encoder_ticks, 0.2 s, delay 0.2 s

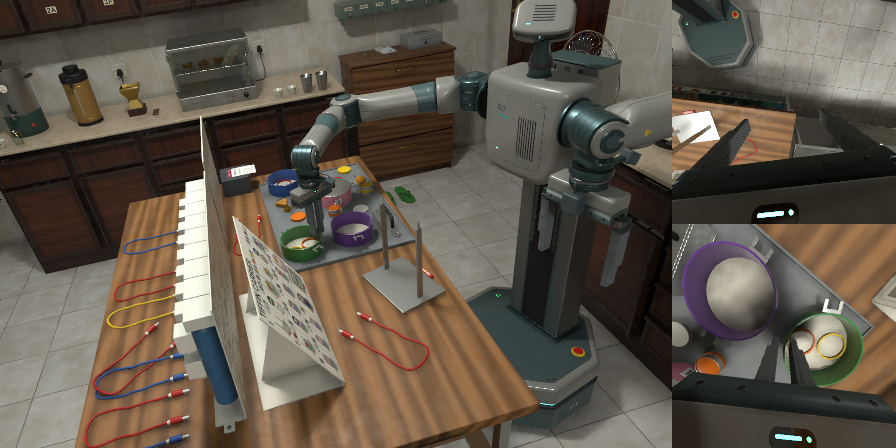R joints 84 39 -88 83 -94 88 -60, 690 -275 52, -1 0 -100, 97 23 -1, 19. L joints -19 123 22 100 121 -85 21, 506 501 305, 0 0 -100, 0 100 0, 128. Torso joints 688. Base. Camera 1219 963 915, -37 -76 -53, -86 49 -11
3008,2493,1048,2990,979,3050,1367,19,1836,3446,2297,3190,3419,1086,2282,128,688,0,0,2048

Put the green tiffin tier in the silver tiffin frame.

3006,2493,1048,2990,977,3047,1367,19,1836,3446,2297,3190,3419,1086,2282,128,688,0,0,2048
